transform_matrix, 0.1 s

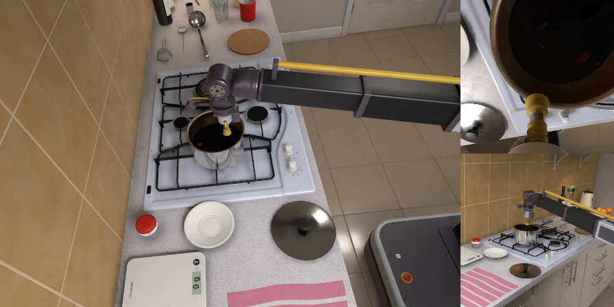R 908 -186 1081, 0 0 -100, 0 -100 0, 40. Camera 880 458 1810, 3 -61 -79, -99 7 -9
matrix: 1.000 -0.001 0.002 0.908 -0.001 -1.000 -0.001 -0.186 0.002 0.001 -1.000 1.081; gripper: 0.040

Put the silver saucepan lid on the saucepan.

matrix: 1.000 0.000 0.000 0.874 0.000 -1.000 0.000 -0.142 0.000 0.000 -1.000 1.084
